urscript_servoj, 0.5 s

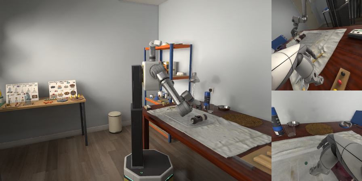R joints 27 35 -69 122 -4 -75 109, 511 -27 116, 12 46 -88, 97 -26 0, 50, tips 11 7 134, 16 98 135, 6 47 80, -11 44 72. L joints 16 90 -64 82 -35 64 54, 351 516 102, -10 -8 -99, 1 100 -8, 46, tips 12 -8 134, 17 -94 135, 7 -47 80, -11 -44 71. Torso joints 792. Base. Camera -145 -1745 660, 1 98 -19, 100 -2 -2
servoj([0.4635, 0.6094, -1.1995, 2.1290, -0.0782, -1.3165, 1.9074]) # right
rq_move(132) # right
set_thumb([0.011, 0.007, 0.134]) # right
set_index([0.016, 0.098, 0.135]) # right
set_middle([0.006, 0.047, 0.080]) # right
set_ring([-0.011, 0.044, 0.072]) # right
servoj([0.2784, 1.5645, -1.1217, 1.4350, -0.6052, 1.1104, 0.9478]) # left
rq_move(141) # left
set_thumb([0.012, -0.008, 0.134]) # left
set_index([0.017, -0.094, 0.135]) # left
set_middle([0.007, -0.047, 0.080]) # left
set_ring([-0.011, -0.044, 0.071]) # left
set_torso([0.792])
set_base([0.000, 0.000, 0.0000])

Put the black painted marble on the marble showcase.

servoj([0.4842, 0.5581, -1.2310, 2.0789, -0.0923, -1.3830, 1.9243]) # right
rq_move(230) # right
set_thumb([0.014, 0.038, 0.131]) # right
set_index([0.018, 0.065, 0.132]) # right
set_middle([0.006, 0.047, 0.076]) # right
set_ring([-0.011, 0.043, 0.069]) # right
servoj([0.0961, 1.6473, -1.0803, 1.5289, -0.3386, 0.9051, 1.0132]) # left
rq_move(159) # left
set_thumb([0.013, -0.013, 0.134]) # left
set_index([0.016, -0.089, 0.135]) # left
set_base([0.000, 0.000, -0.0002])
